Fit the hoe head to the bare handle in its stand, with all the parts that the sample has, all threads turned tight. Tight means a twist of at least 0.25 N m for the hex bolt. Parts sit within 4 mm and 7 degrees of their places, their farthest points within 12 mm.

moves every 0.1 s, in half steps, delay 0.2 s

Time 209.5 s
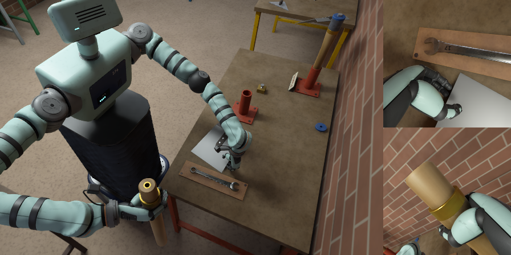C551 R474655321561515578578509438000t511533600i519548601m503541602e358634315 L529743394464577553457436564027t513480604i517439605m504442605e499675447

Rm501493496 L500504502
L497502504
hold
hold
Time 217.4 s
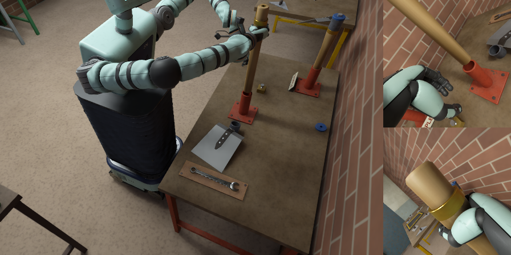C551 R557635481499510599600509500000t511533600i519549601m504540602e475621395 L552694503504600496435506576026t513480604i518441605m504441605e503637588

R496504499
R494500499
hold
hold
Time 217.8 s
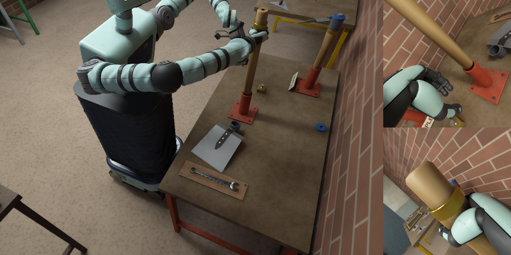C551 R558637482500509600600509500000t511533600i519549601m504540602e475623395 L552694503504600496435506576026t513480604i518441605m504441605e503637588

hold
hold
hold
R492496498
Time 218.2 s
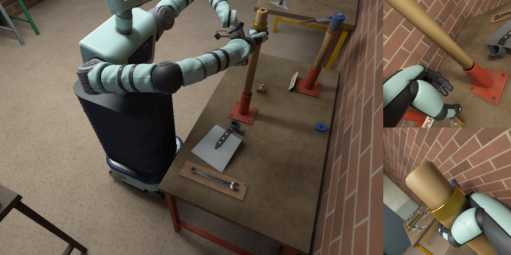C551 R557638482499509600600509500000t511533600i519549601m504540602e475623394 L552694503504600496435506576026t513480604i518441605m504441605e503637588

hold
R492494498
hold
hold
